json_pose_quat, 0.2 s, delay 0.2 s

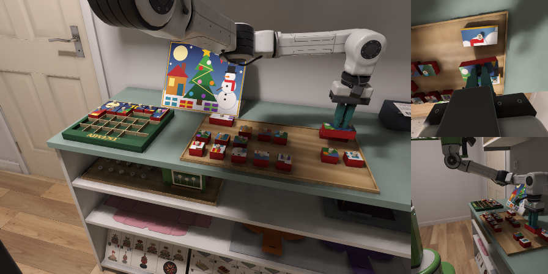R 680 -448 100, 1 0 -100, 7 -100 0, 12. Base. Camera -86 -238 467, 82 23 -52, 27 -96 0
{"arm": {"position": [0.680, -0.448, 0.100], "rotation": [0.001, 0.999, 0.034, 0.003], "gripper": 0.012}, "base": [0.000, 0.000, 0.000]}

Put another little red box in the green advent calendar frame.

{"arm": {"position": [0.680, -0.368, 0.111], "rotation": [0.002, 1.000, 0.029, -0.002], "gripper": 0.000}, "base": [0.000, 0.000, -0.001]}
